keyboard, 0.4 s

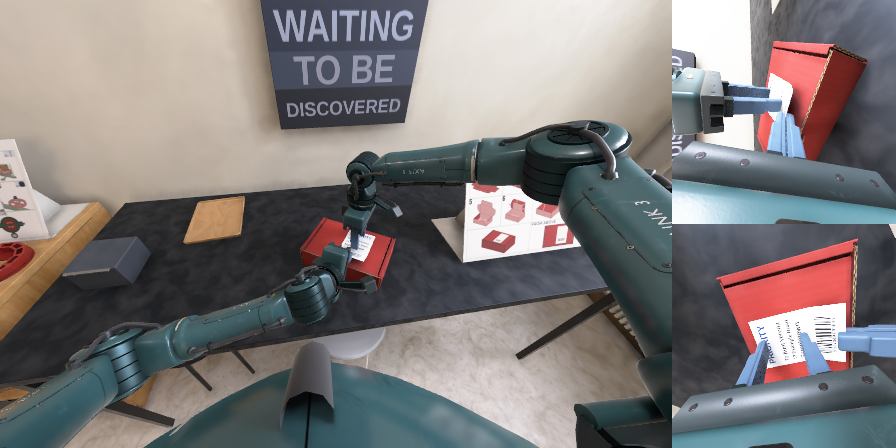R 61 439 428, 0 100 1, -41 1 -91, 44. L 28 433 358, 35 46 81, -18 89 -43, 0. Base. Camera 518, 0 67 74, 100 0 0

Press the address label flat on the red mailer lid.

L> a4 r6 s9 z15
